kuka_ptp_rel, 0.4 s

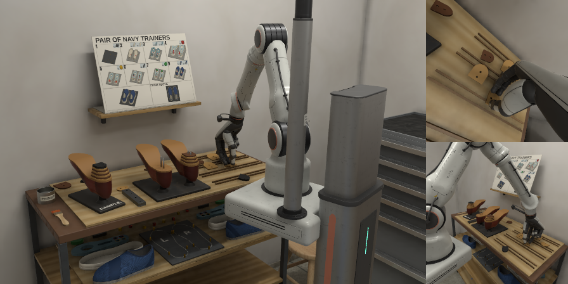R joints 32 25 113 7 24 -37, 534 -268 36, -26 2 -96, 93 -24 -26, 20, tips 20 46 177, 33 85 178, 9 89 178, -14 57 88, -30 56 80. Torso joints 529. Base. Camera -719 1252 717, 64 -72 -29, -75 -67 0

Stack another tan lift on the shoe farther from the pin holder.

PTP_REL {A1 -0.03, A2 -0.36, A3 -0.25, A4 -0.56, A5 0.69, A6 0.26}
GRIP(4.1)
SET_ring({ring_x -0.3, ring_y 1.0, ring_z -4.2})
SET_little({little_x -0.7, little_y 1.6, little_z -4.2})
